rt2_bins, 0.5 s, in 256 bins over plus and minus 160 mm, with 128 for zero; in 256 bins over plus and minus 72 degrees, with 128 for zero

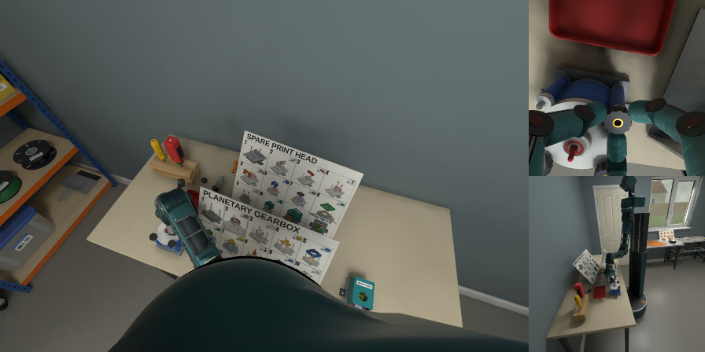R 484 184 97, 0 1 -100, -79 -61 -1, 24, tips 0 -19 152, 18 10 153, -18 10 153. Base. Camera 99 -17 861, 55 -13 -82, -23 -97 0

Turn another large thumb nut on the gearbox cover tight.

0 127 128 128 127 128 128 199 128 125 128 132 130 127 125 130 127 128 128 128
